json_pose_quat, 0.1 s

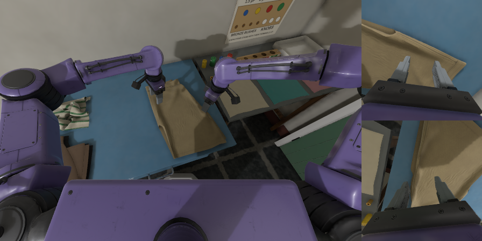R 476 -132 915, 2 11 -99, -80 60 5, 60. L 522 121 916, -5 9 -100, 82 57 1, 55. Base. Head 0 62. Camera 115 0 1433, 47 0 -88, 0 -100 0
{"right": {"position": [0.476, -0.132, 0.915], "rotation": [0.033, -0.446, 0.894, 0.043], "gripper": 0.060}, "left": {"position": [0.522, 0.121, 0.916], "rotation": [0.041, -0.464, -0.885, -0.028], "gripper": 0.055}, "base": [0.000, 0.000, 0.000], "head": [0.000, 1.081]}

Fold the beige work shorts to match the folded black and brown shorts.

{"right": {"position": [0.482, -0.127, 0.905], "rotation": [0.043, -0.522, 0.850, 0.053]}, "left": {"position": [0.508, 0.113, 0.906], "rotation": [0.053, -0.487, -0.871, -0.035], "gripper": 0.058}}
